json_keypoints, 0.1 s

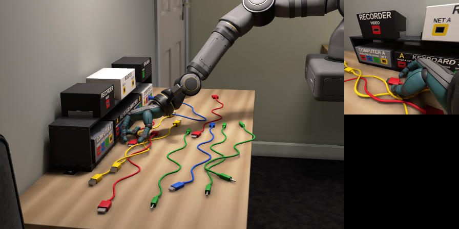R 625 279 772, 8 72 -69, 100 -4 7, 16, tips 14 20 104, 13 59 105, 5 37 62. Base. Camera 320 1387 1165, 17 -95 -28, -98 -18 -1
{"arm": {"points": [615.6, 192.9, 855.0, 607.3, 279.7, 770.6, 643.0, 278.3, 773.3], "thumb": [14.1, 19.6, 104.5], "index": [12.8, 59.0, 105.4], "middle": [5.5, 37.0, 62.0]}, "base": [0.0, 0.0, 0.000]}

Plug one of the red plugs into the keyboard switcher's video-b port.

{"arm": {"points": [613.3, 192.9, 853.7, 608.2, 279.4, 769.4, 637.6, 278.3, 771.6], "thumb": [13.1, 24.6, 104.5], "index": [12.8, 54.0, 105.4], "middle": [5.4, 37.0, 61.3]}, "base": [0.0, 0.1, 0.000]}
